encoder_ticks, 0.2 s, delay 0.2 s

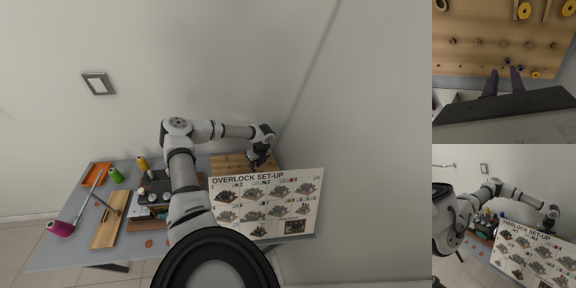R joints -24 93 108 99 90 72 83, 704 -208 74, 0 0 -100, 38 -93 0, 26. Torso joints 663. Base. Camera 250 -1 715, 69 -1 -72, -1 -100 0
1780,3104,3277,3177,3071,2867,2989,26,663,0,0,2048

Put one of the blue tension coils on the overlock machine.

1798,3092,3282,3154,3080,2860,2991,26,663,0,0,2048
